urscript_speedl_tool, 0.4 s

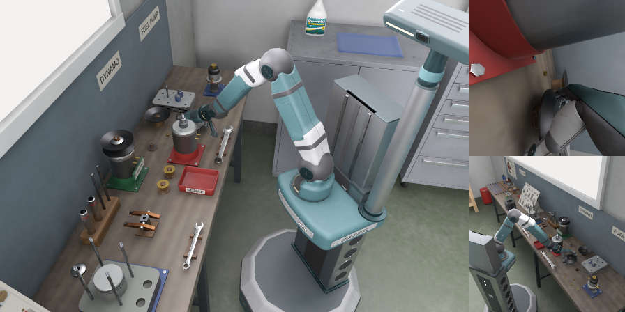R -166 970 1231, -1 81 59, -99 -7 8, 96, tips 15 -8 123, 21 111 120, 4 103 126. Base. Camera 986, 1 68 73, 100 -1 0

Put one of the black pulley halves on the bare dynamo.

speedl(in_tool([0.000, 0.000, 0.000, 0.00, 0.00, 0.00]), a=5)
rq_move(24)
set_thumb([-0.002, -0.005, 0.001])
set_index([0.001, -0.003, 0.001])
set_middle([0.002, -0.004, 0.000])
set_base([0.000, 0.000, 0.000])
